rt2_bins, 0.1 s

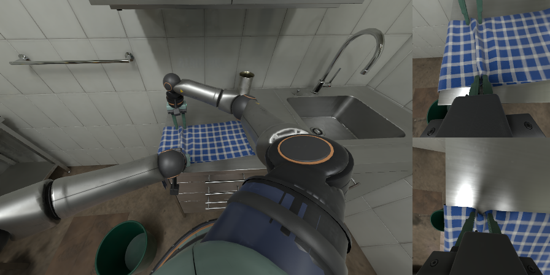R 521 -345 924, 0 -1 -100, -66 -75 0, 29. L 370 -221 927, 43 -40 -81, -68 -74 0, 6. Head -48 48. Camera 91 -58 1399, 45 -50 -74, -74 -67 0

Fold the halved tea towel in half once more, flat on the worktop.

0 129 128 128 128 127 128 163 128 128 128 128 128 128 242 128 128
